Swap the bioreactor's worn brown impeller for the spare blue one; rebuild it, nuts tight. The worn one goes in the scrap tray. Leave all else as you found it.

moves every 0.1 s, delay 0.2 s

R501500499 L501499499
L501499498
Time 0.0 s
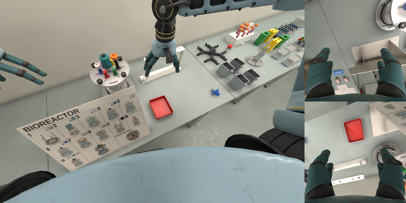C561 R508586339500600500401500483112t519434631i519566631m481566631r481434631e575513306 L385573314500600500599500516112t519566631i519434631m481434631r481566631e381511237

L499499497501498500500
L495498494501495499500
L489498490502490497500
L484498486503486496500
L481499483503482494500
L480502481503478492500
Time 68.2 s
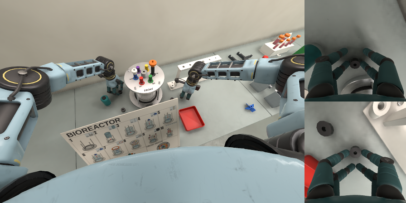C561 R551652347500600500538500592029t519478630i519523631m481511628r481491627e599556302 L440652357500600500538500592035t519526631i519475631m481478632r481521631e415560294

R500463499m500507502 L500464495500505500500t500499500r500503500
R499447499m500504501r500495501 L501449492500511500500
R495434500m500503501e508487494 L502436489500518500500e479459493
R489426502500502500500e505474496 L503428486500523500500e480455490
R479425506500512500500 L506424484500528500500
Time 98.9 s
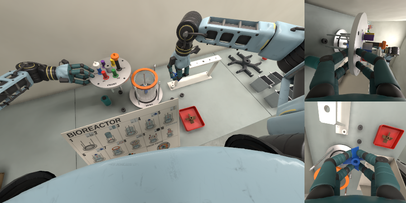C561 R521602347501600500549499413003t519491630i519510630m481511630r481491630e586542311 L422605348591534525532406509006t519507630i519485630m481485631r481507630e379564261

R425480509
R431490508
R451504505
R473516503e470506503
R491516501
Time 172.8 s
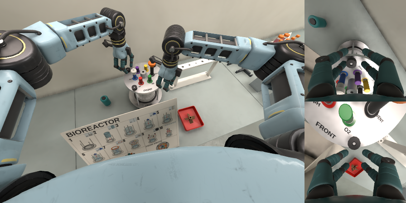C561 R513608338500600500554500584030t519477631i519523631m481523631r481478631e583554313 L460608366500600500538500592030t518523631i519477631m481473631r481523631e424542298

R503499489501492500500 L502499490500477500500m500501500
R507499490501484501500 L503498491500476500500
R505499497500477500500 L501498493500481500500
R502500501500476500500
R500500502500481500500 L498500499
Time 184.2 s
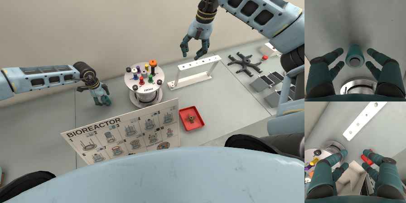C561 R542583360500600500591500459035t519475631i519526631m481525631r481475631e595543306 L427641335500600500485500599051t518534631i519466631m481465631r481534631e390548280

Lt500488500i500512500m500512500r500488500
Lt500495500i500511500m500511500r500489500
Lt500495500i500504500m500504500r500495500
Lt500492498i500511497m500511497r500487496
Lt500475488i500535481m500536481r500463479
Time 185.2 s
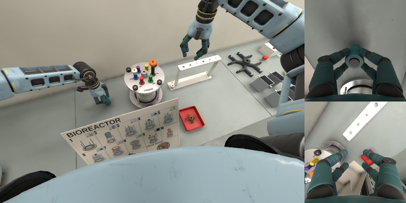C561 R542583359500600500591500459035t519475631i519526631m481525631r481475631e595543306 L427641335500600500485500599017t520515628i519482630m481480630r481517630e390548279

L500497499t498475486r500458470
L500490499
L502480499e499487498
L509464501
L517448504t498472484i500545466m500545466r500456467
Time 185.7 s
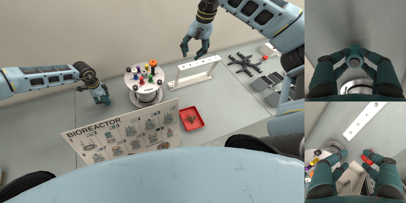C561 R542583359500600500591500459035t519475631i519526631m481525631r481475631e595543306 L427639335500600500485500599017t520515629i519481630m481480631r481518630e390547279

L525435506t498469481i500548460m500549460r500452461
L531427508t498466477i500551453m500551453r500450454
L534424508t498465475i500551449m500552449r500449450
L535422508
L535422508
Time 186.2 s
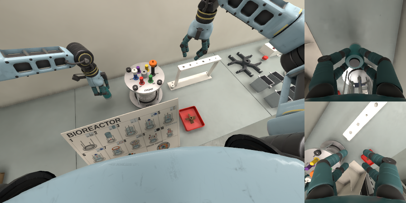C561 R542583359501600500591500459035t519475631i519526631m481525631r481475631e595544306 L436616337500600500485500599017t520515629i519482630m481481630r481518630e392536280

L536422509e525469510
L539423510e530469511
L543426511e537471514
L551434513e545475517
L559444515
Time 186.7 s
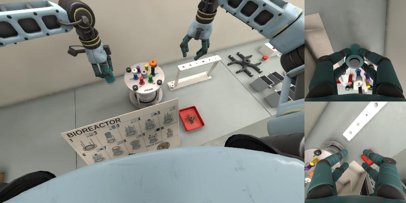C561 R542583359501600500591500459035t519475631i519526631m481525631r481475631e595544306 L450587342500600500485500599017t520515629i519482630m481481630r481518630e401524283

L568462517
L574482519
L573505518
L565522516
L545531511
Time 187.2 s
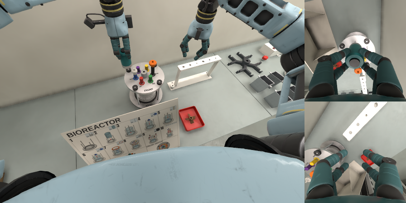C561 R542583359500600500591500459035t519475631i519526631m481525631r481475631e594543306 L476573349499600499485501599017t520515629i519482630m481481630r481518630e425521292

L524532505t498465476m501552449r501449450
L509524501
L501514499
hold
hold
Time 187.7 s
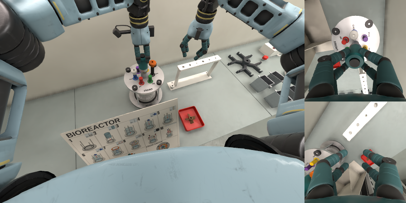C561 R542583359500600500591500459035t519475631i519526631m481525631r481475631e594543306 L487584352500600499485501599017t520515629i519482630m481481630r481518630e435527295

hold
hold
hold
hold
Lt498466477i501551450m501552449r501449450
Li501551449m501552448r501449450
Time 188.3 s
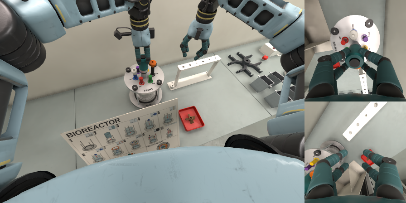C561 R542583359500600500591500459035t519475631i519526631m481525631r481475631e594543306 L487584352500600500485500599017t520515629i519482630m481481630r481518630e435527296

L498498497i501551449m501552448r501449450
Li501551449m501551448r501449450
Li501551449m501551448r501449450
Li501551449m501551448r501449450
Lt497466477i501551449m501551449r501449450
Li501551449m501551448r501449450
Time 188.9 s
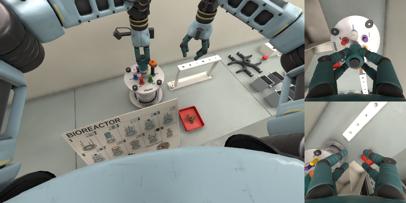C561 R542583359500600500591500459035t519475631i519526631m481525631r481475631e594543306 L487584352500600500485500599017t520515629i519482630m481481630r481518630e434527295

Li501551449m501551449r501449450
Li501551449m501552449r501449450
L499501498i501551448m501552448r502449450
L499506498i501551448m501552448r502449450
L499510498t498465478i501551449m501552448r502449450
L499513498i501551449m501551448r502449450
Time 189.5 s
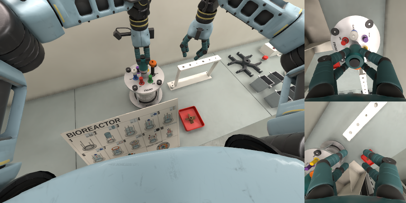C561 R542583359500600500591500459035t519475631i519526631m481525631r481475631e594543306 L487585352500600500485500599017t519515629i519482630m481481630r481518630e434527296

L499513498i502551449m502551448r502449450
L499511498501500499500i502551449m502551448r502449450
L499510498i502551449m502551448r502449450
L499509498i502551448m502551448r502449450
L499508498i502551448m502551448r502449450
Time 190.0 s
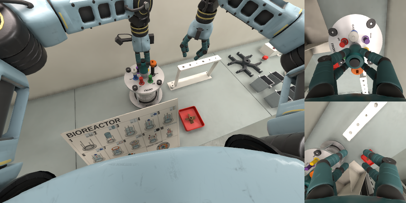C561 R542583359500600500591500459035t519475631i519526631m481525631r481475631e594543306 L487590352500600500485500599017t519515629i519482630m481481630r481518630e433529296

L499508499i502551449m502551448r502449450
L499510498i502550449m502551448r502449450
L499512499i502550449m502551448r502449450
L499513499i502550449m502551448r502449450
Lt499464474i500550452m500551452
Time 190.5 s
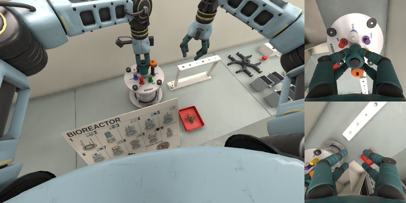C561 R542583360500600500591500459035t519475631i519526631m481525631r481475631e594544307 L487592352501600501485499599017t519516629i519482630m481481630r481518630e433530297

hold
hold
L500506498
L500501498
L500498498
L500496498
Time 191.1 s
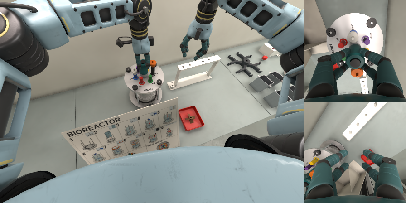C561 R542583360500600500591500459035t519475631i519526631m481525631r481475631e594544307 L487592353501600500486500599016t520515629i519483629m481482630r481518630e434530297

hold
hold
L500496497
hold
hold
hold
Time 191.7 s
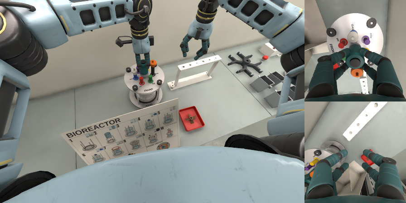C561 R542583359500600500591500459035t519475631i519526631m481525631r481475631e595543305 L487591352501600500486500599016t520515629i519483630m481481630r481518630e433529296

L499498497
hold
L499498497500500500500
hold
Lt499476486i500537476m500538476r500461475
L500497498t500496499i500507498m500507498r500492498
Lt500502500i500498500m500498500r500502500
L500497498t500503500i500497500m500496500r500503500
Lt499508500i500493500m500492500r500508500
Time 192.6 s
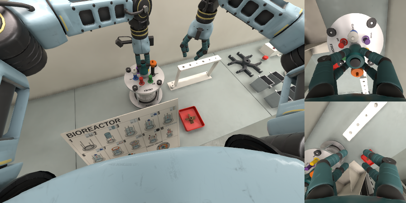C561 R542583359500600500591500459035t519475631i519526631m481525631r481475631e595543305 L487591352501600500486500599020t521518629i519481630m481480630r481520631e433530296

Lt499512501i500489500m500489500r500511500
L499499498500500501500t498513501i500487500r500511499
Lt498508502i500493501m500495501r500505500
L498496499t499502501i500498501
L498488499
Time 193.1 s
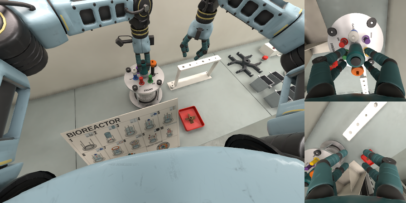C561 R542583359500600500591500459035t519475631i519526631m481525631r481475631e594544306 L487591352500600500486500599047t519532631i519468630m481469630r481532631e434529296

L498476498
L497461497
R499499498 L489454490
L472459475
L454470460
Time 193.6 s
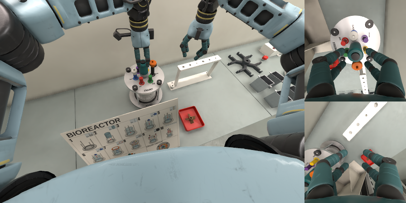C561 R542583359500600500591500459035t519475631i519526631m481525631r481475631e594543306 L486581351500600500486500599046t519531631i519469631m481469631r481532631e433525295

L440483449
L434491443
L433495441
L438498444499500500500
L449499453e448502460
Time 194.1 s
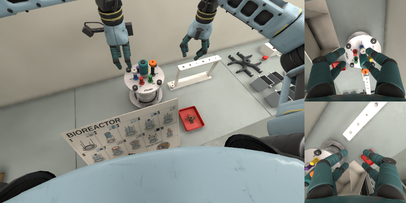C561 R542583359500600500591500459035t519475631i519526631m481525631r481475631e595544306 L466573334500600501486499599046t519531631i519469631m481469631r481532631e407518284

L463500465e465502469
L478500478
hold
hold
hold
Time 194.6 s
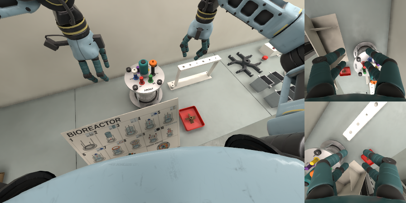C561 R542582360500600500591500459035t519475631i519526631m481525631r481475631e595543306 L452573322501600501485499599046t519531631i519469631m481469631r481531631e393519272

hold
hold
hold
hold
hold
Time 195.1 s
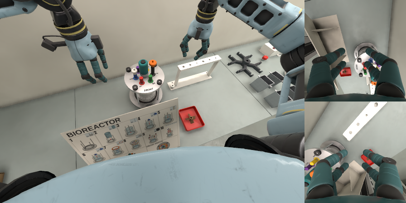C561 R542582360500600500591500459035t519475631i519526631m481525631r481475631e595543306 L451573321500600500486500599046t519531631i519469631m481469631r481531631e392519272

hold
hold
hold
hold
hold
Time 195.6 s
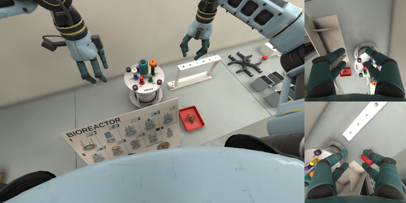C561 R542582360500600500591500459035t519475631i519526631m481525631r481475631e595543306 L451573321500600500486500599046t519531631i519469631m481469631r481531631e392519272

done
